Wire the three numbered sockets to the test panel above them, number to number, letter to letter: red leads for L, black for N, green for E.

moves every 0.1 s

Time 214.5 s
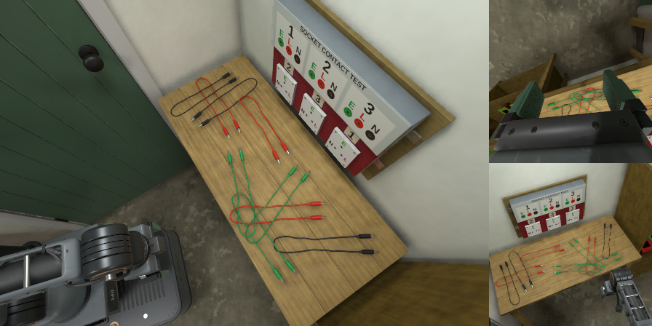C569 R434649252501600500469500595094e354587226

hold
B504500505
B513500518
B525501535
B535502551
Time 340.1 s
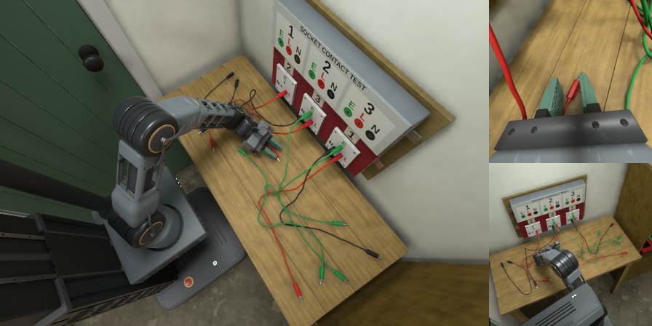C569 R513690333574550455447501415028e441602311

hold
hold
R500502501500500501472
hold
hold
hold
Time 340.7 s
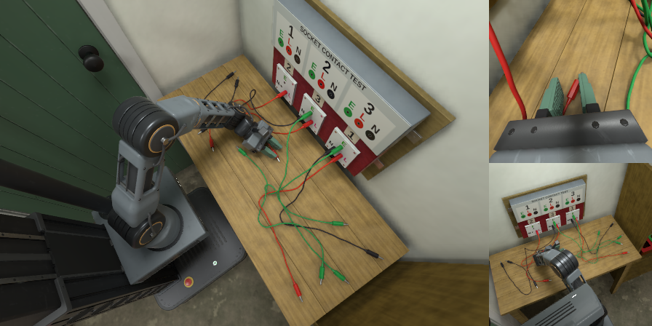C569 R513690333574550455447501415023e441602311

R499502500
hold
hold
hold
hold
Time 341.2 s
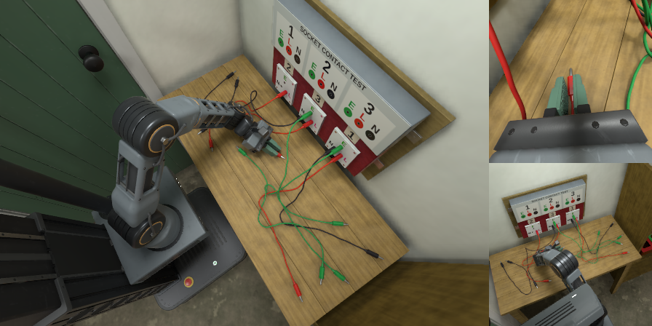C569 R513690333574550455447501415012e441602311

hold
hold
hold
hold
hold
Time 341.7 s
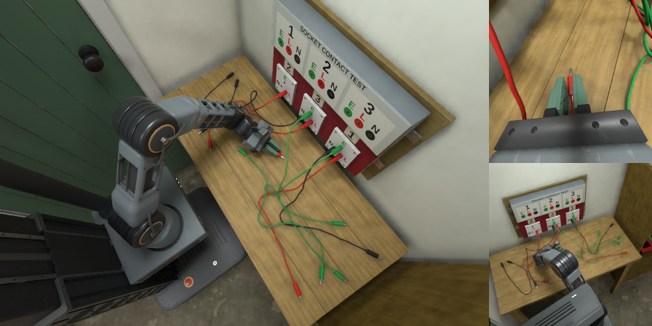C569 R513690333574550455447501415012e441602311

hold
hold
hold
hold
hold
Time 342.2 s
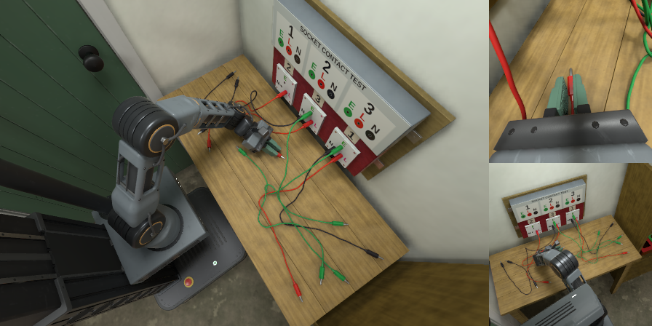C569 R513690333574550455447501415012e441602311

hold
R499491499
R497479499500498500500
R492465499501493498500
R488456499502488496500
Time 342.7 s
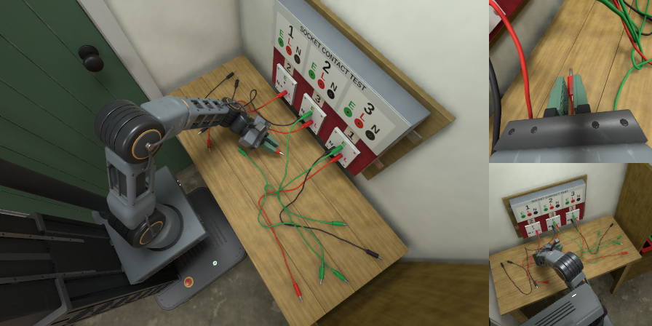C569 R510679333578549461454502411012e436597306

R487449498503482494500
R489446498503477493500
R494447497503474492500
R502451498504474492500
R510454500504473493500
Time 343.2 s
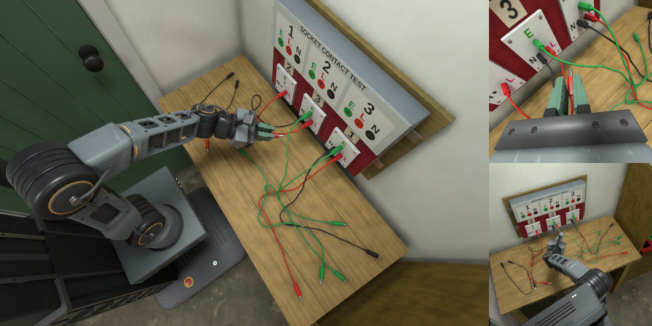C569 R508650332592539504499512401012e416586279

R514456502503473494500
R515461502502476496500
R516465504501480498500
R516467505500481499500
R518462507498481501500
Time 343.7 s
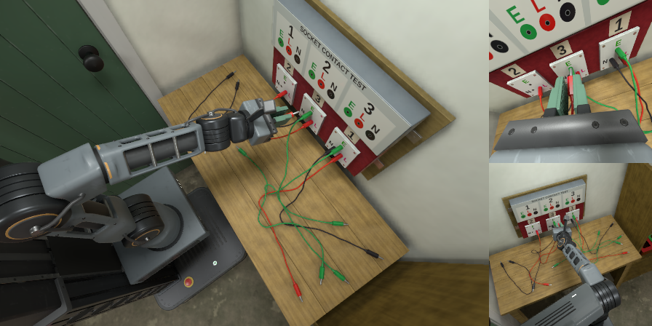C569 R516630334584534542540513409012e406586270

R519459509495482504500
R518464512493486505500
R515471513492490505500
R513486511493495504500
R512501507496498503500
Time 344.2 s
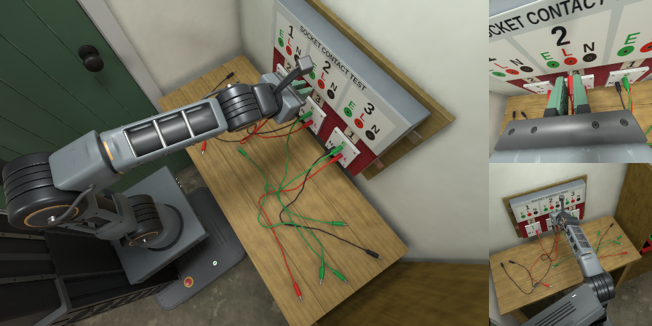C569 R525615339572547552556506417012e413586274

R508506505498499502500
hold
hold
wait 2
R501499501
R503499502
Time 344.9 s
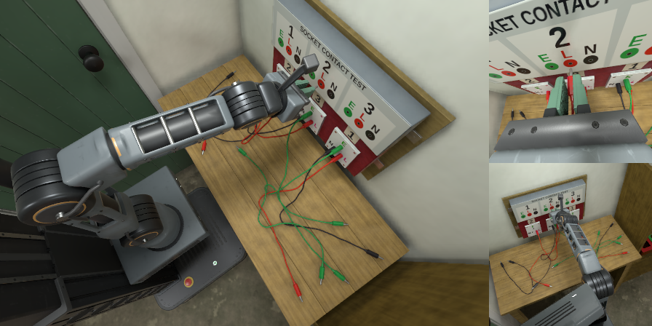C569 R526616340571548552556506418012e416586276

R504499503499501501500
R505500503
R505500503
R505500503
R505500503
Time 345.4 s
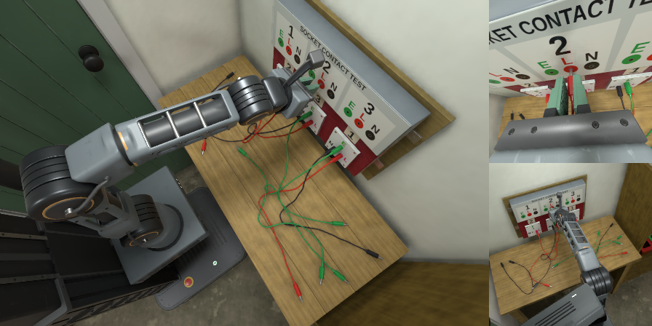C569 R529616342571550551556506417012e419586277

R505499503
R505499503
R507499504
R507499504
R507499504501500498500
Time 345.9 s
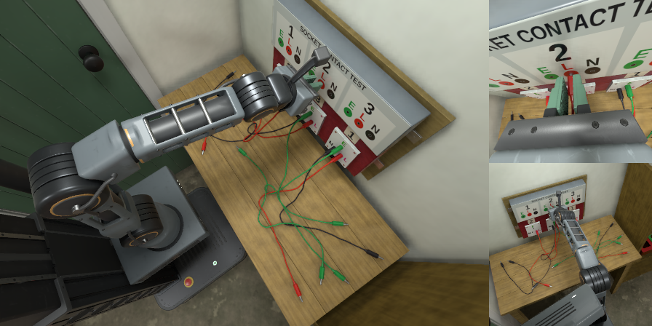C569 R531616343570551550556506417012e421586279

R508499505
R510498506
R511498507502500498500
R512498508502500497500
R501500501500500499500
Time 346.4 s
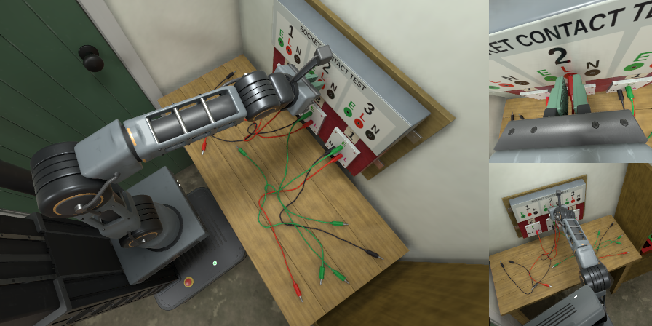C569 R532616344570551551556506417012e423587279

hold
hold
hold
hold
hold
R504499503501500499500
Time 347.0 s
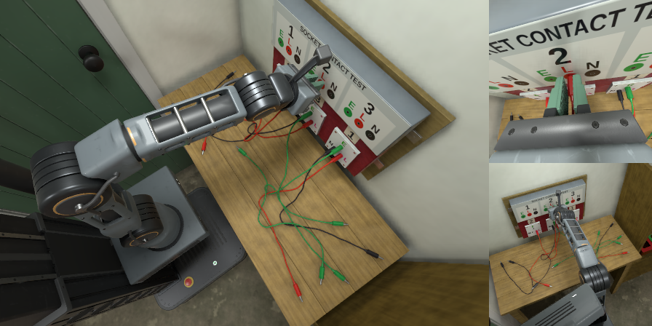C569 R532616344570550550556505417011e422586279

R508499506502500498500
R511499508
R514498509502500497500
R514498509
hold
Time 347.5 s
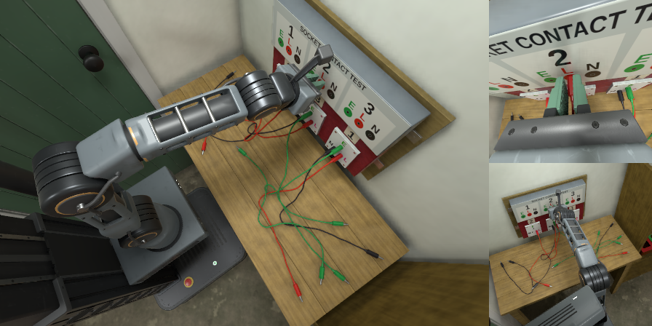C569 R532616344570551550556506417011e423587280

R507499505502500497500
R500500501501500498500
R498500500
hold
hold
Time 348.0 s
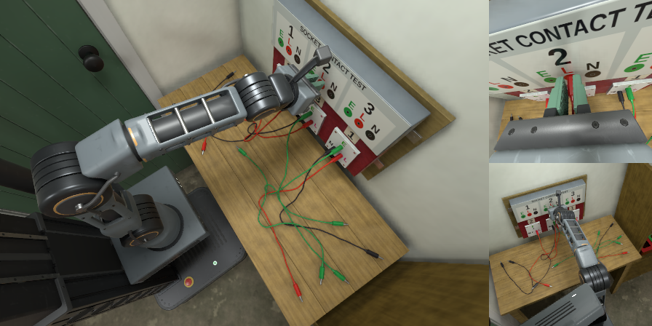C569 R532616344571549551555506417011e422586279

R499499501500499500510
R499499501500499500507
hold
hold
hold
